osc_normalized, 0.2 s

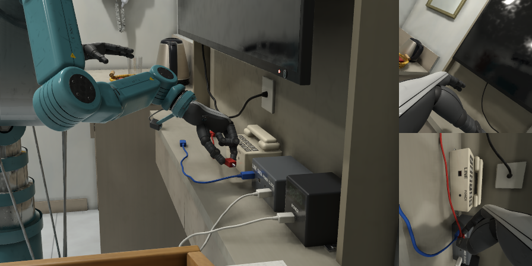R 379 -437 64, -8 -71 -70, 99 -11 1, 3, tips 15 34 124, 16 60 125, 6 44 66. L 380 137 227, 47 -86 -18, -88 -45 -11, 96, tips 15 12 123, 21 -106 124, 4 -106 125. Base. Camera -257 -1345 405, 51 82 -25, 85 -53 0

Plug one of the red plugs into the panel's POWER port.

[-0.058, -0.153, 0.017, -0.002, 0.001, 0.227, 1.00, 0.000, 0.000, 0.000, 0.000, 0.000, 0.000, 0.000, 0.001, -0.013, 0.000, 0.000, 0.000, 0.000, 0.000, 0.000, -1.00, 0.000, 0.000, 0.000, 0.000, 0.000, 0.000, 0.000, 0.000, 0.000, 0.000, 0.000, 0.000]
